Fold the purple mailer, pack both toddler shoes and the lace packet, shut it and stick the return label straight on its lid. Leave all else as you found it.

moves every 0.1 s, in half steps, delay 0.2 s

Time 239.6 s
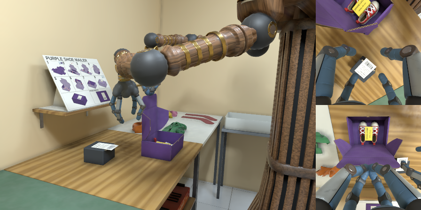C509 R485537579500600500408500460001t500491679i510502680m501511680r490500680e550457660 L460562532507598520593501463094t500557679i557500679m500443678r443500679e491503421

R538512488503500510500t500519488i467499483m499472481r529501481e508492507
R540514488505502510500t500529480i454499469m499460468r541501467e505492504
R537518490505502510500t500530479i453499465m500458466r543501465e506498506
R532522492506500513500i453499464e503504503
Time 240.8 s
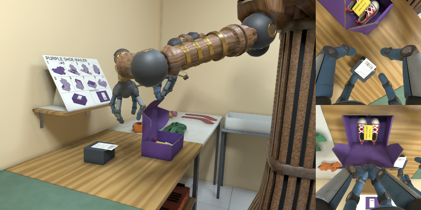C509 R500542573473596510412479458000t500492679i508501683m499510680r490501680e553453662 L460562532507598520593501463094t500557679i557500679m500443678r443500679e491502421

R523526495508500520500t500507495i486501492m499489493r512497492
R523530495508500520500t500503497i492502496m499495496r507497496
R523534495509500522500i492502496m499495496
R520536496509500524500t500504497i492502496m499494496
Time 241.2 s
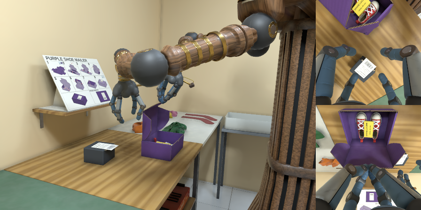C509 R504547571459590516415469457002t500490679i509501683m499512680r489500680e550455658 L460562532507598520593501463094t500557679i557500679m500443678r443500679e491503421

R516538495507500522500t500504497
R513538498508502520500i492502496r508497495e473534474
R509538499507502517500e474532470
R504538501507500517500m499494497r507497496
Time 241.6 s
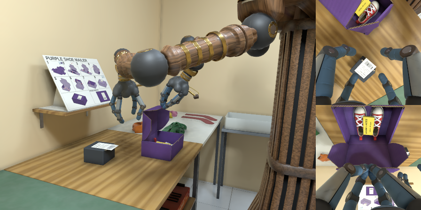C509 R507555570445581521422458454004t500489679i509501683m498512679r489500681e544463653 L460562533507598519593501463094t500557679i557500679m500443678r443500679e491502421

R501534503506500515500i495503494
R501526503504500512500
R499522504504500508500
R496522505502500505500t500503498i492502498
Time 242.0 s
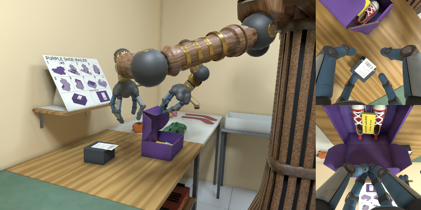C509 R506562570436573524427452452003t500489678i510502681m498512679r488500680e540470648 L460562532507598520593501463094t500557679i557500679m500443678r443500679e491503421

R494520506501500504500
R494518506e501506498
R494514504i494501495m500495497
R494512504i495501494r507498496
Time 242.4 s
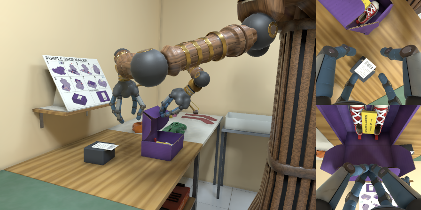C509 R505566571434571525428450452004t500489678i510502683m498512679r488499680e539473647 L460562532507598520593501463094t500557679i557500679m500443678r443500679e491503421

R496510505i494501496m500495497
R499506504i492501498
Rt500503498i492501498
Ri495501495
